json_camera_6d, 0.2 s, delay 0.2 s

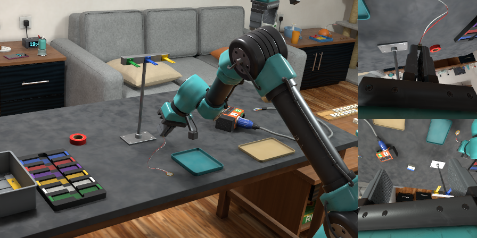R 269 -312 1654, -11 91 40, -54 28 -79, 94. L -53 37 1696, -53 66 53, -77 -13 -62, 5. Camera 862, 11 -91 -40
{"right": {"position": [0.269, -0.312, 1.654], "rotation": [0.832, 0.303, -0.465, -0.544, 0.282, -0.790], "gripper": 0.094}, "left": {"position": [-0.053, 0.037, 1.696], "rotation": [0.340, 0.743, -0.577, -0.774, -0.128, -0.620], "gripper": 0.005}}

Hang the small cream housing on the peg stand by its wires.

{"right": {"position": [0.269, -0.312, 1.654], "rotation": [0.832, 0.304, -0.465, -0.544, 0.282, -0.790], "gripper": 0.094}, "left": {"position": [-0.050, -0.037, 1.717], "rotation": [0.257, 0.903, -0.344, -0.693, -0.076, -0.717], "gripper": 0.000}}
